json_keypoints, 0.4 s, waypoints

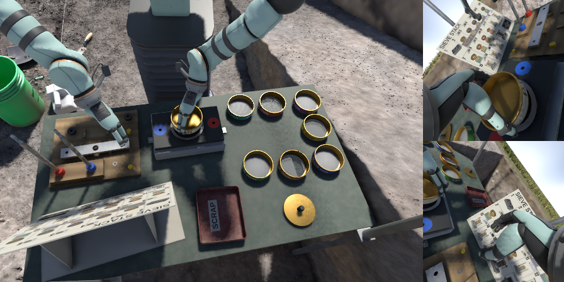R 536 -132 940, 0 0 -100, 79 61 0, 50, tips 13 8 104, 17 71 105, 4 71 105. L 428 58 845, 0 0 -100, -93 37 0, 81, tips 13 19 99, 18 -95 101, 4 -93 104. Base. Camera 900 89 1587, -46 6 -89, 4 100 4
{"right": {"points": [535.7, -132.4, 1060.1, 508.2, -153.6, 940.1, 563.5, -110.7, 940.2], "thumb": [12.8, 8.1, 104.5], "index": [17.4, 70.5, 105.0], "middle": [3.6, 70.8, 105.3]}, "left": {"points": [428.9, 58.3, 964.9, 381.7, 76.7, 845.1, 475.2, 39.5, 844.8], "thumb": [13.0, 19.0, 98.9], "index": [17.6, -94.7, 100.9], "middle": [3.5, -93.1, 103.5]}, "base": [0.0, 0.0, 0.000]}

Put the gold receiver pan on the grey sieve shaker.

{"right": {"points": [535.3, -132.5, 1061.2, 508.1, -153.5, 941.1, 563.0, -110.9, 941.3], "thumb": [13.0, 7.7, 104.5], "index": [17.4, 70.7, 105.0], "middle": [3.6, 71.0, 105.2]}, "left": {"points": [427.6, 57.3, 965.7, 381.3, 75.8, 845.5, 474.5, 37.9, 845.9], "thumb": [11.6, 9.7, 102.0], "index": [16.6, -82.7, 104.7], "middle": [4.3, -84.7, 104.2]}, "base": [0.0, 0.1, 0.000]}
